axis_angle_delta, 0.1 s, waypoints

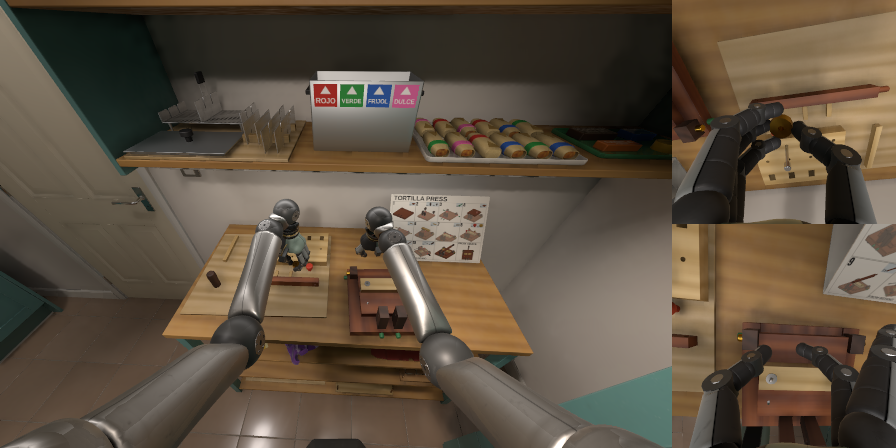R 701 -132 173, 30 -4 -95, 14 -99 8, 27, tips 0 -23 145, 23 101 130, 0 22 147, -23 101 131. L 659 148 168, -1 1 -100, 25 97 1, 21, tips 0 17 144, 23 -10 144, 0 -22 147, -23 -10 144. Base. Head 0 41. Camera 141 0 811, 75 0 -66, 0 -100 0

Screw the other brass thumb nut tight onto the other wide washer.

right position: 0.0 0.0 0.0; rotation: -0.81 -0.58 -0.08 0.2; gripper: 2.7; thumb: 0.0 0.0 0.0; index: 0.0 0.2 -0.2; middle: 0.0 0.0 0.0; ring: 0.0 0.2 -0.2
left position: 0.8 -4.1 0.3; rotation: -0.69 -0.63 0.35 0.4; gripper: 0.6; thumb: 0.0 -0.9 -0.4; index: 0.0 0.0 0.0; middle: 0.0 1.7 -0.5; ring: 0.0 0.0 0.0
base: 0.0 0.0 0.0
head: -0.3 0.1
